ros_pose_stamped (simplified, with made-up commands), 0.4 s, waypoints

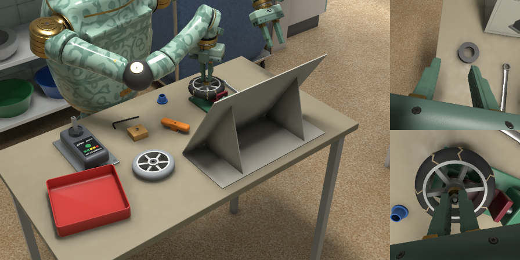R 432 127 915, 0 0 -100, 92 40 0, 12. L 532 384 976, 59 -18 -79, -30 -95 -1, 40. Camera 1387 -1023 1799, -53 60 -60, 76 65 -1
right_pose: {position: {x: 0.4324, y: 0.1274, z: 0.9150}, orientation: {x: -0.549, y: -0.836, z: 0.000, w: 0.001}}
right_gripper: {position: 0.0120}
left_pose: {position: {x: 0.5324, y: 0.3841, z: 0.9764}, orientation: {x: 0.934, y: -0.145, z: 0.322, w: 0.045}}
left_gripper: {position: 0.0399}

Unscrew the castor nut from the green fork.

right_pose: {position: {x: 0.4322, y: 0.1274, z: 0.9148}, orientation: {x: -0.809, y: -0.588, z: 0.004, w: 0.003}}
right_gripper: {position: 0.0270}
left_pose: {position: {x: 0.5322, y: 0.3843, z: 0.9766}, orientation: {x: 0.934, y: -0.145, z: 0.322, w: 0.045}}
